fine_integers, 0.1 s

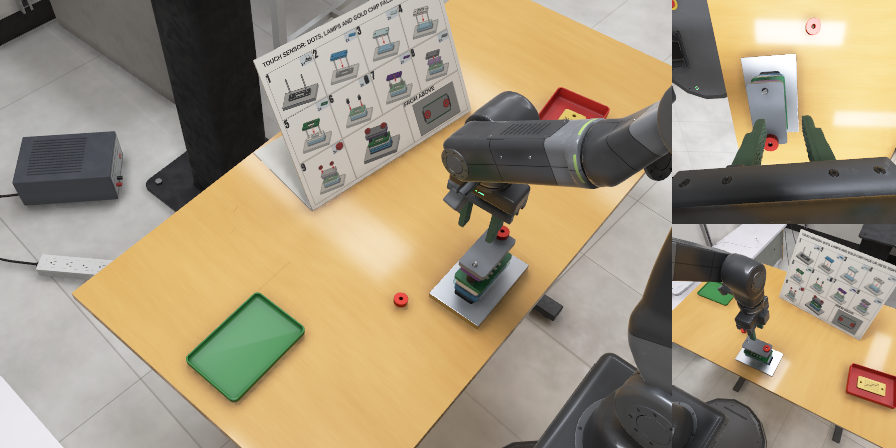R 424 -105 935, 0 0 -100, 100 4 0, 40. Base. Camera 133 565 1863, 40 -45 -80, -75 -66 0
42410,-10506,93463,21792,22589,-54,3986,0,0,0

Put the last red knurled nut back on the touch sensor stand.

44025,-7291,93425,16313,26914,-35,3986,-12,4,-3
